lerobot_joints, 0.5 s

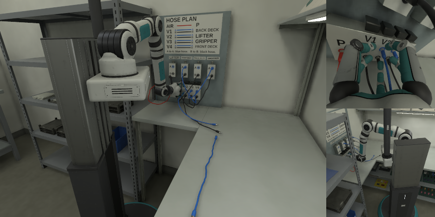R joints -70 70 98 22 -68 118, 382 625 147, 64 74 -19, 57 -63 -53, 47, tips 0 -30 147, 29 -9 146, 17 29 146, -17 24 146, -29 -9 147. Torso joints 895. Base. Camera 224 -713 530, 1 93 -37, 100 -2 -2
{"j1.pos": -69.8, "j2.pos": 70.0, "j3.pos": 98.4, "j4.pos": 22.0, "j5.pos": -68.2, "j6.pos": 118.1, "grip.pos": 29, "thumb_x.pos": 0.0, "thumb_y.pos": -30.4, "thumb_z.pos": 146.8, "index_x.pos": 28.8, "index_y.pos": -9.0, "index_z.pos": 146.5, "middle_x.pos": 17.4, "middle_y.pos": 29.4, "middle_z.pos": 146.3, "ring_x.pos": -17.4, "ring_y.pos": 23.5, "ring_z.pos": 146.1, "little_x.pos": -28.6, "little_y.pos": -9.4, "little_z.pos": 147.0, "t1.pos": 895.3, "forward.pos": 0.0, "left.pos": 0.0, "turn_left.pos": 0.0}

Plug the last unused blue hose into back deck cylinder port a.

{"j1.pos": -70.3, "j2.pos": 69.3, "j3.pos": 99.2, "j4.pos": 22.3, "j5.pos": -68.1, "j6.pos": 117.9, "grip.pos": 29, "thumb_x.pos": 0.0, "thumb_y.pos": -30.5, "thumb_z.pos": 146.8, "index_x.pos": 28.7, "index_y.pos": -9.7, "index_z.pos": 147.3, "middle_x.pos": 17.4, "middle_y.pos": 25.0, "middle_z.pos": 146.9, "ring_x.pos": -17.5, "ring_y.pos": 24.0, "ring_z.pos": 145.8, "little_x.pos": -28.9, "little_y.pos": -9.6, "little_z.pos": 147.1, "t1.pos": 895.4, "forward.pos": 0.0, "left.pos": 0.1, "turn_left.pos": 0.0}
